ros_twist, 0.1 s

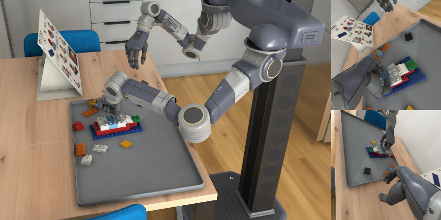R 382 -290 141, 0 0 -100, 70 71 0, 36, tips 15 21 124, 23 73 126, 6 72 126, -10 40 66, -21 39 60. L 528 -17 61, 0 0 -100, -16 99 0, 7, tips 18 -31 106, 18 -62 107, 6 -43 73, -10 -40 65, -21 -39 59. Base. Camera 664 1242 907, -21 -81 -54, -97 24 2

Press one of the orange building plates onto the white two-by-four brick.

right_twist: {linear: {x: 0.000, y: 0.000, z: 0.000}, angular: {x: 0.00, y: 0.00, z: 0.00}}
right_gripper: {position: 0.036}
right_thumb: {thumb_x: 0.000, thumb_y: 0.000, thumb_z: 0.000}
right_index: {index_x: 0.000, index_y: 0.000, index_z: 0.000}
right_middle: {middle_x: 0.000, middle_y: 0.000, middle_z: 0.000}
right_ring: {ring_x: 0.000, ring_y: 0.000, ring_z: 0.000}
right_little: {little_x: 0.000, little_y: 0.000, little_z: 0.000}
left_twist: {linear: {x: 0.066, y: 0.051, z: -0.002}, angular: {x: -0.04, y: -0.01, z: 0.70}}
left_gripper: {position: 0.003}
left_thumb: {thumb_x: 0.000, thumb_y: 0.000, thumb_z: 0.000}
left_index: {index_x: -0.001, index_y: 0.012, index_z: -0.002}
left_middle: {middle_x: 0.000, middle_y: 0.000, middle_z: 0.000}
left_ring: {ring_x: 0.000, ring_y: 0.000, ring_z: 0.000}
left_little: {little_x: 0.000, little_y: 0.000, little_z: 0.000}
cmd_vel: {linear: {x: 0.000, y: 0.000}, angular: {z: 0.00}}
